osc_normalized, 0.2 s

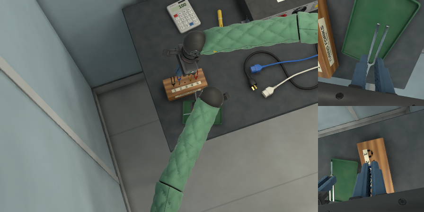R 834 -405 173, 24 23 -94, 69 -72 0, 4. L 719 -321 69, 25 3 -97, -56 82 -12, 14. Camera 475 179 1757, 22 -26 -94, -89 -45 -8

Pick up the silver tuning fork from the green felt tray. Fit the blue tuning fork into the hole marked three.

[-0.050, -0.043, 0.011, 0.000, 0.000, 0.001, 1.00, 0.071, 0.009, 0.058, -0.188, 0.036, 0.116, 1.00]
